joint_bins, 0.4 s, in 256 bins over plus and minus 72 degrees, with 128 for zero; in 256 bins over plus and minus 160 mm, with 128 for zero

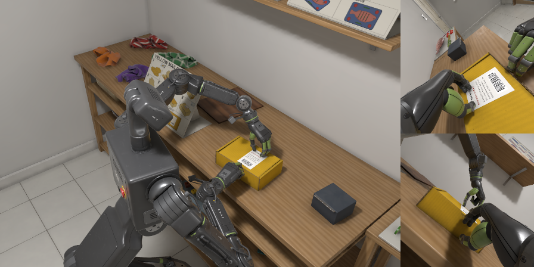R joints 34 28 -76 129 -31 -68 65, 418 29 891, 64 24 -73, 65 34 68, 26, tips 15 27 124, 24 67 125, 6 67 125, -10 40 66, -22 39 60. L joints 103 32 -115 79 130 -43 -41, 560 82 930, 1 -3 -100, -34 94 -3, 29, tips 15 -24 124, 24 -69 125, 6 -69 126, -10 -40 66, -21 -39 60. Torso joints 377. Base. Camera -226 -966 2022, 34 71 -61, 90 -44 0

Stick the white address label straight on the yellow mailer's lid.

128 128 128 128 128 128 128 67 128 128 128 128 128 128 128 128 128 128 128 128 128 128 128 135 130 121 143 125 137 137 77 128 127 128 128 128 128 128 128 128 128 128 128 128 128 128 129 128 128 128
